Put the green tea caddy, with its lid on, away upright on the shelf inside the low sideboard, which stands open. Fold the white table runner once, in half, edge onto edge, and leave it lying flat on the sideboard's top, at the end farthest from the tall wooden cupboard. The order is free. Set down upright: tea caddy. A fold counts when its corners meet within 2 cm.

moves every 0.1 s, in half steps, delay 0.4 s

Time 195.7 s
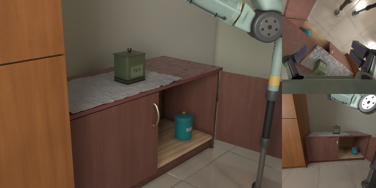C519 R586539619500600500499500400120e525502556

hold
R480512515499494504500
R449530538496484511500
R427544553494478515500
R421546556494478517500
R419546556494478517500
R420546558494476517500
R420546558494476517500
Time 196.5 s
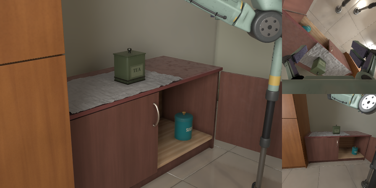C519 R579544624495600497507498400120e526502557

R422546558495476519500
R422546558495476519500
R420546558495478519500
R419546556496478517500
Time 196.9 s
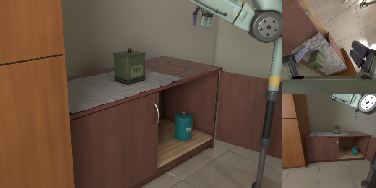C519 R563553636485598491524494403120e527501562

R423546556496478517500
R422546558495476519500
R424546558495476519500
R422546558495478519500
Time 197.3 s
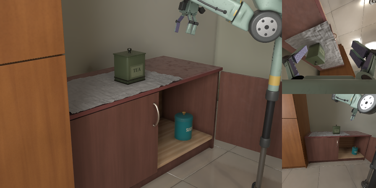C519 R546563647476595482540493409120e528503573

R420548558495478519500
R424546558496478517500
R427544553496478517500
R445532540498484512500
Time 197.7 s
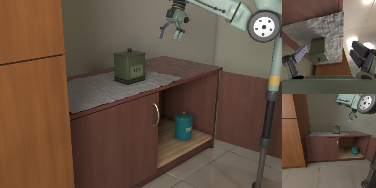C519 R530572659469591473556495417120e531508585

R471520524499492508500
R487506510
hold
hold
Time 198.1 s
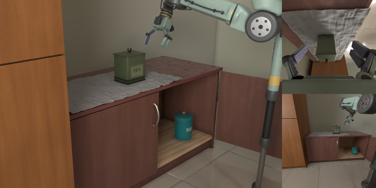C519 R514582670464586463569498428120e537517601

hold
R479530479493500507500
R458558460486500514500
R450568449484498516500
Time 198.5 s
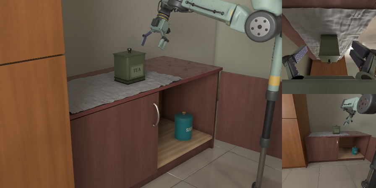C519 R512583672463585463570500429120e540521605

R455556454486498514500
R462542459491500509500
R467532466495500505500
R467520468
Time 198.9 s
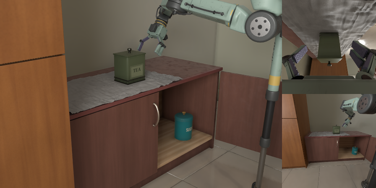C519 R506591667457580457570500429120e538523604

R469518470
R469516468
R472514472
R481508483500500502500
